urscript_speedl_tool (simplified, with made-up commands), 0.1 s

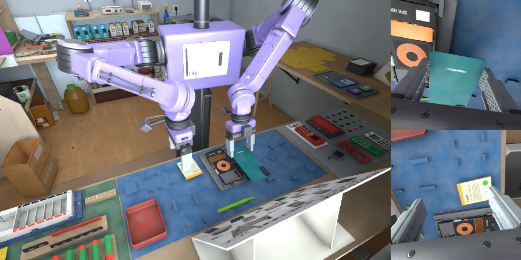R -48 480 473, 0 100 0, -41 0 91, 94. L 169 560 579, 8 97 -21, 92 1 40, 76. Base. Camera 618, 0 62 78, 100 0 0

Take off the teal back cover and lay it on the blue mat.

right: speedl(in_tool([0.000, 0.000, 0.000, 0.00, 0.00, 0.00]), a=5)
right: rq_move(0)
left: speedl(in_tool([-0.057, 0.113, 0.058, 0.00, 0.00, 0.00]), a=5)
left: rq_move(92)
set_base([0.000, 0.000, 0.00])
